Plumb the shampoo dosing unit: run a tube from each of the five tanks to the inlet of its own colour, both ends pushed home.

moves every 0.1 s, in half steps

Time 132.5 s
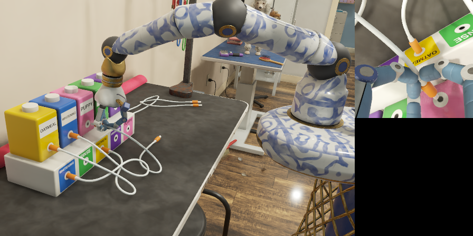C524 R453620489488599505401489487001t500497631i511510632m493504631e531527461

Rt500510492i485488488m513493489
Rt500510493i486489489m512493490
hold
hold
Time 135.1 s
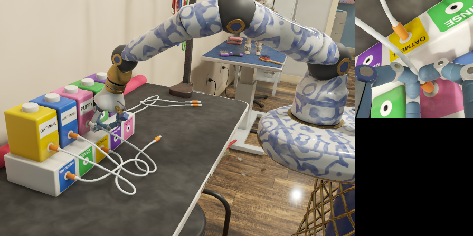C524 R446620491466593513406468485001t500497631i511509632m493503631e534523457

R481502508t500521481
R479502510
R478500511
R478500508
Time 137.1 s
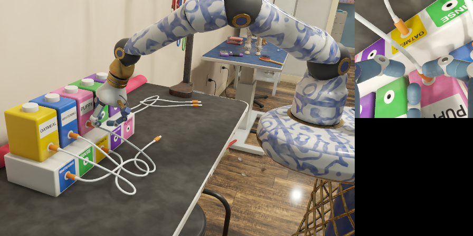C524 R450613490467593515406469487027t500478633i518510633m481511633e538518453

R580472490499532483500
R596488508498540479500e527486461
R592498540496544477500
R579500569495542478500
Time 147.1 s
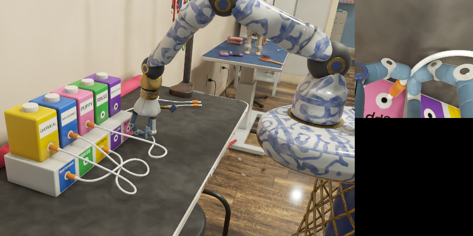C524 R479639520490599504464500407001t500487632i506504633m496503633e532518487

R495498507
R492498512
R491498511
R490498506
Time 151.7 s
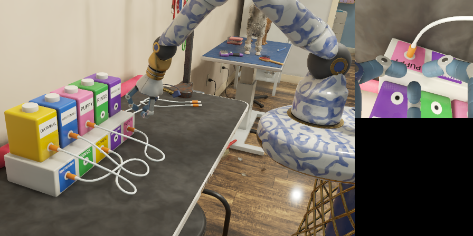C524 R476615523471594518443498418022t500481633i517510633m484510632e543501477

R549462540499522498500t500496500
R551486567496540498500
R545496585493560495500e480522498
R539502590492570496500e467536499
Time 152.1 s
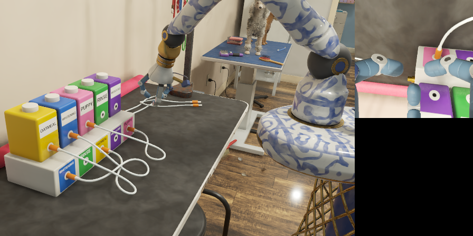C524 R486610536479595522421497439029t500477633i519512633m481511632e544499477

R539502590493572498500
R539500593492574499500
R538500591492574499500
R538502591493572501500
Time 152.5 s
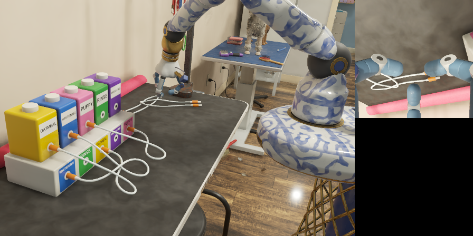C524 R495610555491597524401494488029t500477633i519512633m481511632e538507482

R541500591494572502500
R541500591494572505500e479544552
R542500593494574505500
R539500593495572507500
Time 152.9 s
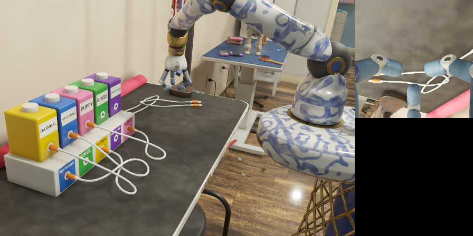C524 R504610575501598521409492542029t500477633i519512633m481511632e533516494

R540498594497572505500
R541500591498572507500
R541500591498572507500
R541500591499572508500e512546579
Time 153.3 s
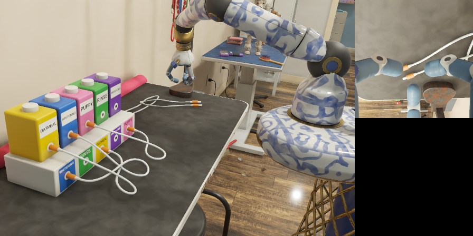C524 R513610595506598517444489582029t500477633i519512633m481511632e534525510

R541504589502570509500
R535524575501560507500
R528548560502548506500
R515568537501530504500
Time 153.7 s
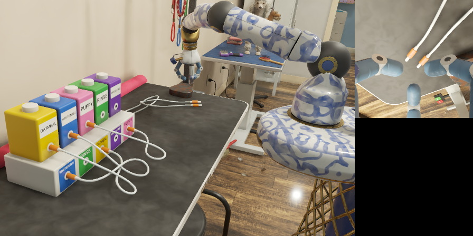C524 R521615611508599514486487598030t500477633i519512633m481511632e538536526

R504576515501512502500
R501576504
R500570500501500502500e497540503
R500552500e497534503
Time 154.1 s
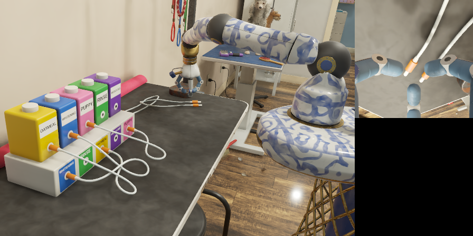C524 R521631613508599514492487599030t500477633i519512633m481511632e538546530

R499532498
R500516500
R500504500
hold
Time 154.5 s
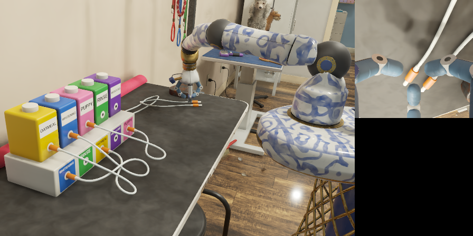C524 R521636613507599514492486599030t500477633i519512633m481511632e538549530

hold
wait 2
R503510510
R505524522
R508534528
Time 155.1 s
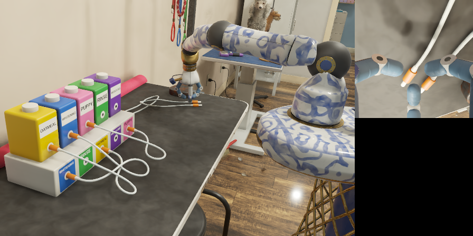C524 R522638615508599514492486599030t500477633i519512633m481511632e540551533

R508536528
R507534520
R504528515
R504522507
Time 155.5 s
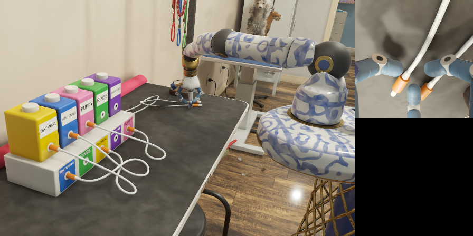C524 R523645619508599514491487599030t500477633i519512633m481511632e544558538

R503518503t500504500i498498500m502499500
R501512502t500506500i496497500m504498500
R501508502503502500500t500505501i496497500m504498500
R501508504t500503501i495497500m504497500
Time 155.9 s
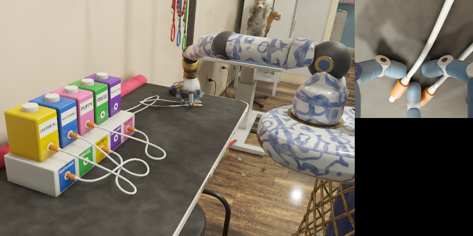C524 R523647619507599514492486599022t500482631i516509633m484510632e545559539

R501508504t500502501i495497500m504497500
R501510504500500500500i495497500m504497500
Rt500502501i495497500m504498500
Rt500502502i496498500m504498500
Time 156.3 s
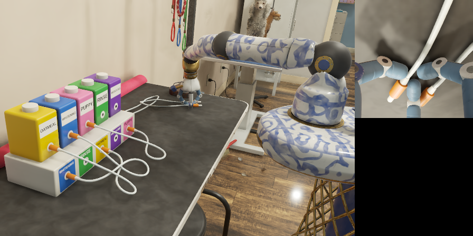C524 R523648620507599514492486599013t500483631i511506633m488507633e545559539

Rt500503502i496498500m505497500
Ri496498500
R503510503t500498502i496497500m505497500
Rt500498501i495497499m505497499
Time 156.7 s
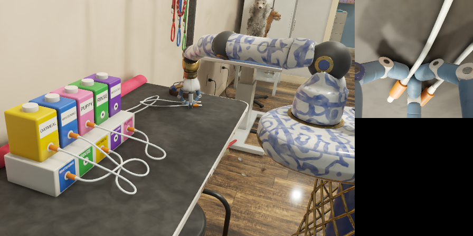C524 R523647620507599514492486599007t500484632i508505633m492505633e545559539

R501510502m505496499
R501502502i495498499m505497499
R503490500m505497499
R502474499i495498499m506497499
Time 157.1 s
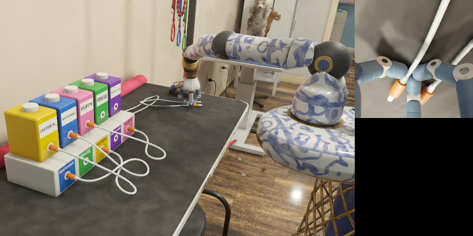C524 R523647620507599514492486599005t500482632i507503634m495503635e545558539

R500460500i494497499
R500458500t500502500i495498499m503499498
R500466500t500510496i488494490m513493489
R500480500t500515492i482491483m519490482
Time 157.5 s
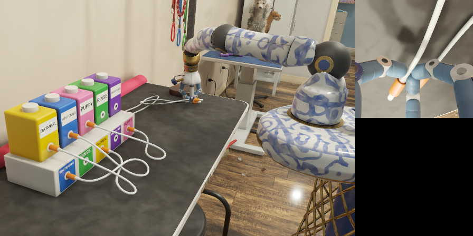C524 R523639620507599515492486599003t500483633i506502635m495502635e543553537

R500492500
Rt500513492
Ri481491483m519489482
R500496500500498500500t500514491i481490482m520489481
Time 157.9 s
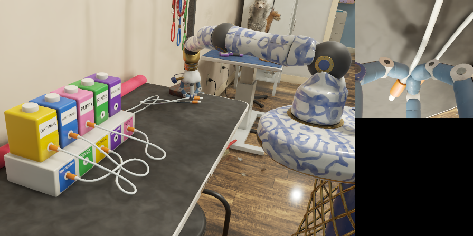C524 R523638620507599515492486599002t500485633i506502634m496502635e543552537

R500480500500494500500i480490481m521489480
R500458500500486500500t500514490m521488479e494474490
R500430500499478498500t500515490i479489480m522488478e496458485
R500410497497472500500t500515489i478489479e498444488
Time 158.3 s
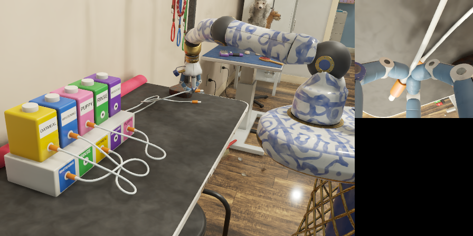C524 R523629620506599515482486597001t500485633i506502634m496502635e542547536

R505400488497464500500t500516489i478489478m523487477e496428477
R510404471499460498500m523487476e492418462
R516430439499460498500t500517487i476488475m525486473e481414435
R524464411497460500500t500519485i474486471m527485469e480416417
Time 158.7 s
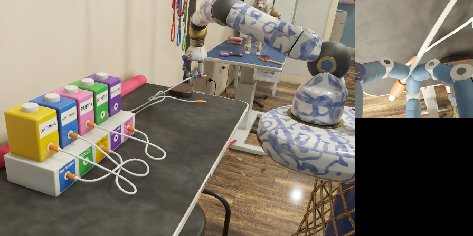C524 R526610611502599515453487587001t500485633i506502634m496502635e540530527

R530486396497462500500t500521483i472485467m528484465e486420412
R533498391497464497500t500523481i470484463m530483461e496426414
R530500390497464497500e503432419
R522500387497462497500
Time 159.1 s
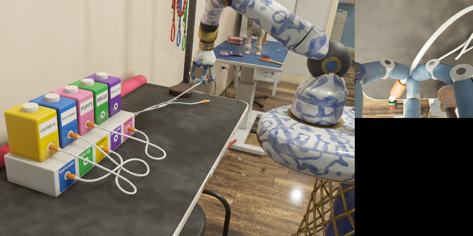C524 R533609588498599515431488572000t500486632i506502634m496501634e539513509

R507500387497456497500t500523481
R491502387496450495500
R475500396498448494500
R462500399499446496500e517470436
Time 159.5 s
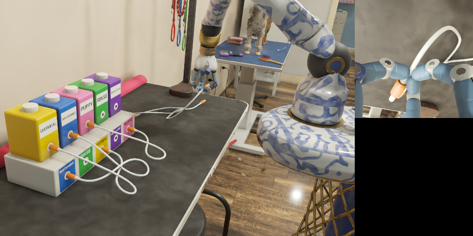C524 R530609565496599513410491542000t500486632i506502634m496502634e544501494

R456500401497444497500e516476442
R453500404497444497500e519476448
R454498405499444498500e520478452
R456498404500446497500e519480455
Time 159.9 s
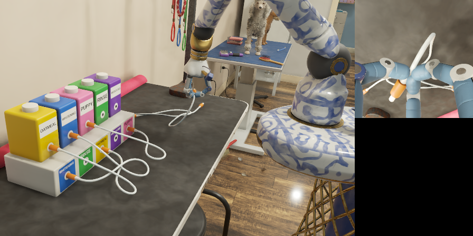C524 R519609544494599510400493502000t500486632i506502634m496501634e547495482

R454500405500446497500e518484459
R449500409500446497500e515490461
R445500416497446497500e507498468
R435498424499446498500
